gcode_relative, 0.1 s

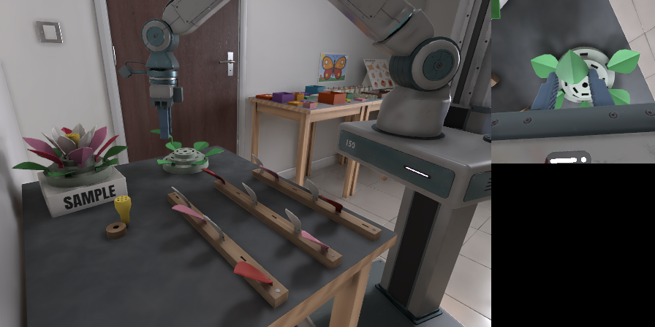R 630 -234 885, 3 -1 -100, -24 -97 0, 40. Base. Camera 699 497 1080, -35 -86 -37, -93 36 2

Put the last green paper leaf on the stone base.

G91 G1 X2.9 Y-5.5 Z-10.0 A-0.1 B-0.3 C-0.2 S39.1
